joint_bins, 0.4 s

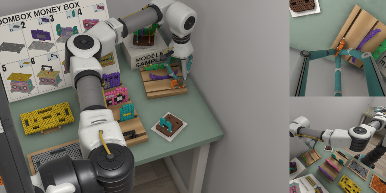R joints 99 3 97 68 -96 -81 -61, 523 -616 835, -1 -5 -100, 99 -17 0, 1, tips 0 -9 199, 4 4 199, -5 4 199. Torso joints 264. Base. Camera -527 -46 2101, 61 -25 -75, -37 -93 1

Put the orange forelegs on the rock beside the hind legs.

139 123 121 138 120 119 134 2 128 127 128 128 128 128 128 128 128 128 128 128 128
